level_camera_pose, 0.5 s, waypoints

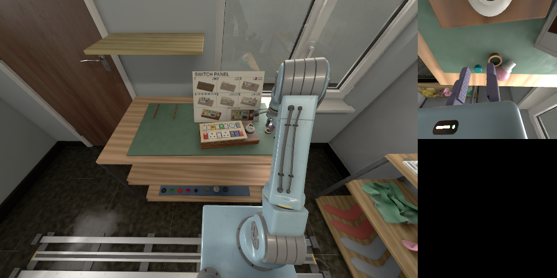R 329 546 555, 0 100 0, -25 0 97, 32. Base. Camera 636, 0 77 64, 100 0 0
R582637389500600500475500597032 B500500500

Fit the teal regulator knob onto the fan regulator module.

R598645386
